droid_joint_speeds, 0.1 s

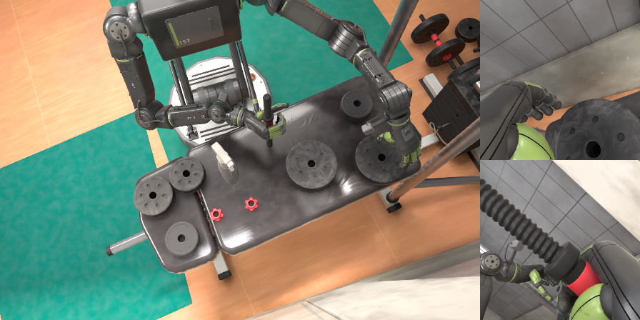R joints 33 7 -57 106 -3 -22 119, 445 205 199, 0 100 4, 99 0 13, 14, tips 12 4 124, 19 31 92, 6 34 91, -9 31 90, -20 33 83. L joints 61 46 -29 66 41 -85 21, 612 482 120, -9 -4 -100, -92 -39 10, 86, tips 15 4 124, 21 -97 125, 4 -97 125, -12 -98 122, -28 -98 106. Torso joints 215. Base. Camera 901 38 1268, -33 -1 -95, 26 96 -10

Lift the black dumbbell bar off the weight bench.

[-0.01, 0.00, 0.00, -0.01, -0.01, 0.02, -0.01, 0.86, 0.000, 0.000, 0.000, 0.000, 0.000, 0.000, 0.000, 0.000, 0.000, 0.000, 0.000, 0.000, 0.000, 0.000, 0.000, 0.00, 0.00, 0.00, 0.00, 0.00, 0.00, 0.00, 0.10, 0.000, 0.000, 0.000, 0.000, 0.000, 0.000, 0.000, 0.000, 0.000, 0.000, 0.000, 0.000, 0.000, 0.000, 0.000, 0.000, 0.000, 0.000, 0.00]
